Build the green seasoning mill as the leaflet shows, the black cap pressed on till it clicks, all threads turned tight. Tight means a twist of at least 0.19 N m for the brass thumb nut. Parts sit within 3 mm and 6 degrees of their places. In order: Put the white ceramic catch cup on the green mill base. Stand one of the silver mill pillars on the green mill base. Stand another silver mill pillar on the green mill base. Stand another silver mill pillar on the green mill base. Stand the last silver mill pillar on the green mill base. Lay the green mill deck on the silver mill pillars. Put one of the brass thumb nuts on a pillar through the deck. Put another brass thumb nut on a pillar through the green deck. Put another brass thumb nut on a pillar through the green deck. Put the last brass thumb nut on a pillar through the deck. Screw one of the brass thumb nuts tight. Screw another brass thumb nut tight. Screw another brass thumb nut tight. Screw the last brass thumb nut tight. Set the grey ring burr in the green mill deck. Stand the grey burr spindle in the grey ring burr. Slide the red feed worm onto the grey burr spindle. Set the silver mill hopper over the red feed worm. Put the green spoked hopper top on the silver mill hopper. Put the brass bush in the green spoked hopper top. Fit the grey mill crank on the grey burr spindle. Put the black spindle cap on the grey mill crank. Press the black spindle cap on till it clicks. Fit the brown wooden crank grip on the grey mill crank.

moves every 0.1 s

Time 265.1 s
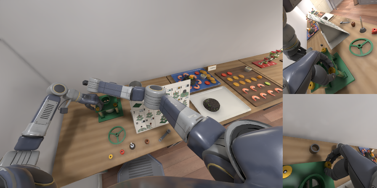C551 R447632359499600500529500596018t515529624i524561626m506562625r490543556l478542551e516579313 L427632326500600500404500473018t516470625i523437625m507437625r490457556l478458551e392599249

hold
Rt503511497
Rt503513497i498492498m500493498
Rt503511497i498493498m500494498
Rt502506499i499496499m500497499 Lt500491498i500504499m500504499
Rt500499500i501500500m500500499 L502499499500499501500t500501500i500501500m500501500
R502498499499500500500t500498500i501501500m500501500 L502498499t500502500i500498500m500499500
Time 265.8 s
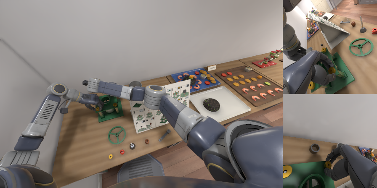C551 R447632359499600500529500596020t514528624i524562626m506563625r490543556l478542551e516579313 L428632326500600500404500472020t516471625i524437626m507436626r490457556l478458551e392599249

Rt500497500i500503500m500503500 Lt500502500i499497500m500497500
R502498500500496499500t500497500i500504500m500504500 L502499499500496500500t500503500i500496500m500496500
R501499499501488499500t500496500i499506500m500505500r500499502l500499502 L502499499500488500500t500505500i500494500m500494500r500501502l500501501
R502499499500476500500t501498500r501496503l500499504 L501499499500476500500t499504499i500496500m500496500r500503503l501502505
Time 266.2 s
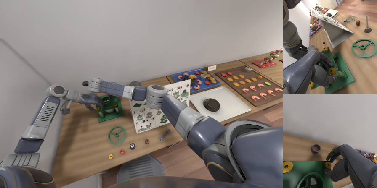C552 R447632359501600500516500599028t514524624i524567626m506568625r490542557l478541552e518579313 L428632326500600500408500460029t516476625i524432626m507431626r490458557l478458552e393600247

R502499499500464501500r500499505l500499503e538507514 L501499499500464500500t499502499r500501505l500501503e509516474
R502499499500457501500r500499503l501499505 L502499499500457501500r500501503l501502506
R502500499500454500500r500501505 L502499499500454501500t500499500r500499504
R501500500500454500500r500499505l501499504e533503507 L501500500500454500500t500499500m499499500r500501505
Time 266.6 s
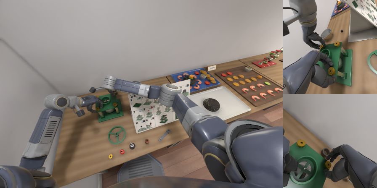C551 R447632359501600500453500588030t515524624i524569626m506569625r490541562l479540557e535583319 L427631327499600500451499413031t515476624i523430626m507431626r490459562l479461558e399608236

R500499500499455501500 L501500501500455500500r500501505l500500502
R501499500499457501500r500500502e518496505 L500499500500457500500r500501503
R501499500500460501500r500500501l500500501 L501499499500460501500
R501498499500461501500r500500501 L501500498500461501500
